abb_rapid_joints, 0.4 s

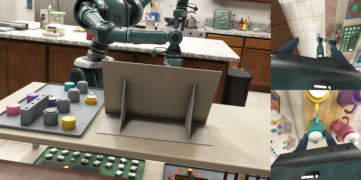R joints 74 40 -69 65 -106 93 165, 577 -324 127, 1 0 -100, -60 80 0, 53. L joints -23 127 34 117 123 -80 42, 372 282 310, 0 0 -100, 0 -100 0, 110. Torso joints 450. Base. Camera 1040 -1583 494, -43 85 -29, 88 47 8
T_ROB_R: MoveAbsJ [73.5,40.5,-69.0,64.8,-105.8,93.3,164.7], vmax, fine, tool0;
T_ROB_R: g_MoveTo 53.1;
T_ROB_L: MoveAbsJ [-22.5,127.0,33.7,117.2,123.0,-80.0,42.3], vmax, fine, tool0;
T_ROB_L: g_MoveTo 110.0;
Set_torso [450.0];
Set_base [0.0,0.0,0.0];

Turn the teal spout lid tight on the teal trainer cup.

T_ROB_R: g_MoveTo 64.1;
Set_base [0.2,-0.1,0.0];
